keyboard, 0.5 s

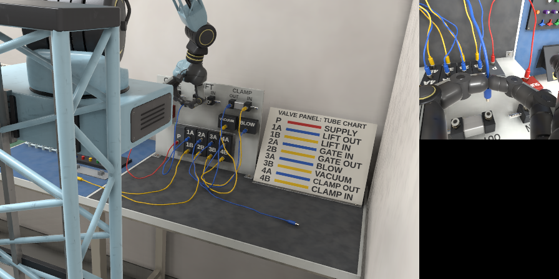R -70 392 1426, -17 96 23, -88 -25 40, 0, tips 0 -13 159, 30 95 176, 0 7 162, -30 94 176. Camera 1528, 2 34 94, 100 -6 0

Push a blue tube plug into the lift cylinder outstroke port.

> d5 f3 w15 thumb 0 -4 3 index 0 -3 1 middle 0 8 6 ring 0 -3 1
